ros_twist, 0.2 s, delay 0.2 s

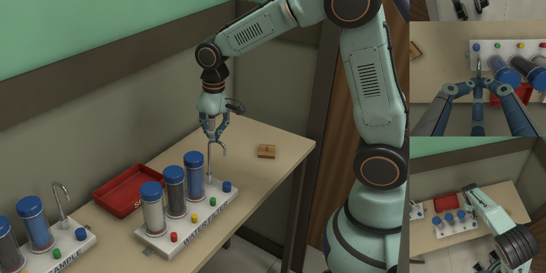R 400 -59 1031, 1 0 -100, 77 64 1, 0, tips 0 -6 147, 6 5 148, -6 4 146. Base. Camera 125 817 1619, 27 -80 -54, -95 -31 -2

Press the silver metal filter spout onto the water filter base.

twist: {linear: {x: 0.000, y: 0.000, z: 0.071}, angular: {x: 0.00, y: 0.00, z: 0.00}}
gripper: {position: 0.015}
thumb: {thumb_x: 0.000, thumb_y: 0.005, thumb_z: -0.005}
index: {index_x: -0.010, index_y: -0.010, index_z: -0.010}
middle: {middle_x: 0.010, middle_y: -0.005, middle_z: -0.010}
cmd_vel: {linear: {x: 0.000, y: 0.000}, angular: {z: 0.00}}
